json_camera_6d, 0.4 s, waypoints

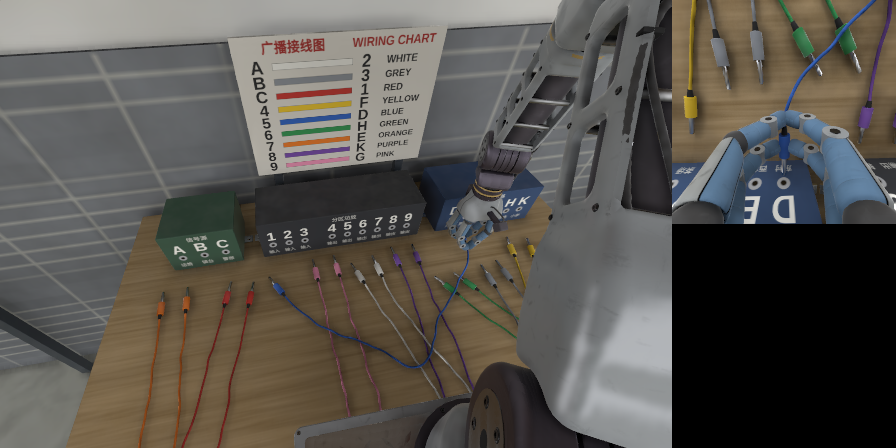R 326 38 769, 0 71 71, -98 14 -13, 0, tips 18 -2 147, 18 7 147, -18 11 145, -18 -11 145. Base. Head -10 47. Camera 637, 0 -68 -73
{"arm": {"position": [0.326, 0.038, 0.769], "rotation": [0.186, 0.695, -0.695, -0.983, 0.135, -0.128], "gripper": 0.000, "thumb": [0.018, -0.002, 0.147], "index": [0.018, 0.007, 0.147], "middle": [-0.018, 0.011, 0.145], "ring": [-0.018, -0.011, 0.145]}, "base": [0.000, 0.000, 0.000], "head": [-0.171, 0.816]}

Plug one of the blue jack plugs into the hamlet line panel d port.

{"arm": {"position": [0.326, 0.033, 0.777], "rotation": [0.202, 0.727, -0.656, -0.979, 0.149, -0.136], "gripper": 0.000, "thumb": [0.018, 0.029, 0.124], "index": [0.018, -0.037, 0.112], "middle": [-0.018, -0.028, 0.118], "ring": [-0.018, 0.027, 0.119]}, "base": [0.000, 0.000, 0.000], "head": [-0.171, 0.817]}
